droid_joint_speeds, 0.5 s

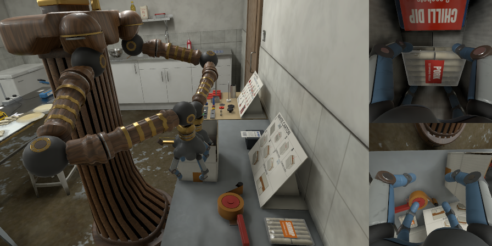R joints 85 70 -101 128 78 -83 -2, 484 -326 961, 0 26 -97, 70 69 18, 104, tips 0 -62 179, 62 0 179, 0 62 179, -62 0 179. L joints 12 77 -115 107 70 -71 -33, 474 -93 837, -1 1 -100, 70 71 0, 143, tips 0 84 179, 78 8 178, -8 -79 179, -82 -7 179. Torso joints 411. Base. Camera 629 -1102 1544, -18 88 -43, 98 17 -7

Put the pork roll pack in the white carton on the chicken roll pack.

[0.00, 0.00, 0.00, 0.00, 0.00, 0.00, 0.00, 0.47, 0.000, 0.000, 0.000, 0.000, 0.000, 0.000, 0.000, 0.000, 0.000, 0.000, 0.000, 0.000, -0.01, -0.03, -0.02, -0.04, -0.03, 0.02, -0.01, 0.24, 0.006, 0.064, 0.004, 0.096, 0.065, 0.022, -0.066, -0.092, 0.020, -0.098, -0.065, 0.019, 0.002, 0.000, 0.000, 0.000]
